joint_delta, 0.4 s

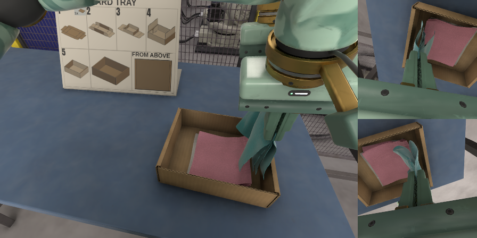R joints 146 12 -115 75 -91 121 16, 560 -90 176, -17 -15 -97, -3 -99 16, 3. L joints 137 4 -87 99 -104 98 -116, 463 -88 172, 18 -16 -97, 4 99 -16, 3. Torso joints 123. Base. Head 12 44. Camera 255 17 374, 70 15 -70, 21 -98 0

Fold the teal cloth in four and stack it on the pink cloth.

R528434431471464567447497 L442550545557478419565497 B500500500
